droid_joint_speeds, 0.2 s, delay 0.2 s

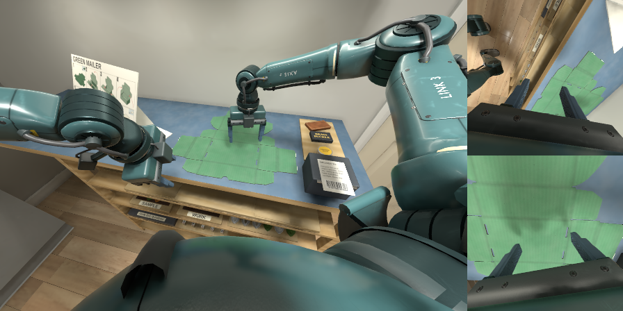R joints 112 40 -125 90 -72 71 60, 506 -239 58, -1 0 -100, -31 -95 0, 98. L joints 121 27 -114 122 -88 56 -14, 395 30 119, 27 -22 -94, 90 -27 33, 61. Torso joints 406. Base. Head -22 46. Camera 104 -30 430, 65 -26 -72, -37 -93 0

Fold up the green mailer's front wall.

[-0.14, -0.03, -0.03, -0.06, -0.05, -0.11, 0.01, 0.11, -0.60, -0.32, -0.13, 0.15, -1.72, 0.01, 0.67, 0.44, 0.002, 0.000, 0.000, 0.00, 0.00, 0.00]
